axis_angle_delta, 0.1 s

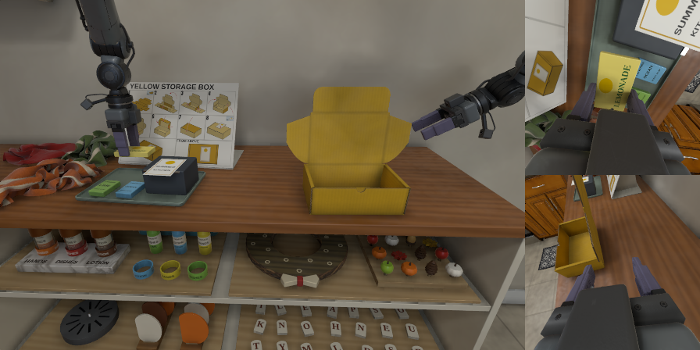R 340 -195 167, 9 84 -53, 99 -11 1, 70. L 335 650 107, 1 1 -100, -100 0 -1, 57. Base. Camera -456 219 383, 91 4 -41, 4 -100 -1

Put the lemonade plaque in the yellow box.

right position: 0.0 0.0 0.0; rotation: -0.65 0.75 -0.12 0.1
left position: -1.6 -4.7 2.1; rotation: -0.17 0.08 0.98 4.9; gripper: 5.5
base: 0.0 0.0 0.0
